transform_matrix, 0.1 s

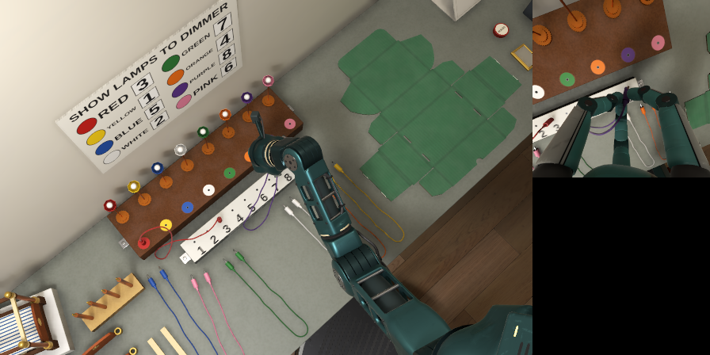R 533 -329 908, 8 -25 -96, -97 -26 -1, 4, tips 0 -5 152, 17 10 151, -6 4 151. Base. Camera 352 89 2211, 13 -27 -96, -91 -41 0
matrix: 0.245 -0.966 0.081 0.533 -0.933 -0.258 -0.250 -0.329 0.262 -0.014 -0.965 0.908; gripper: 0.004; thumb: 0.000 -0.005 0.152; index: 0.017 0.010 0.151; middle: -0.006 0.004 0.151
base: 0.000 0.000 0.000

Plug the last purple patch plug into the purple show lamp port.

matrix: -0.018 -0.997 0.070 0.540 -0.990 0.008 -0.139 -0.347 0.138 -0.072 -0.988 0.907; gripper: 0.029; thumb: 0.000 0.023 0.131; index: -0.016 -0.009 0.125; middle: 0.026 -0.015 0.120
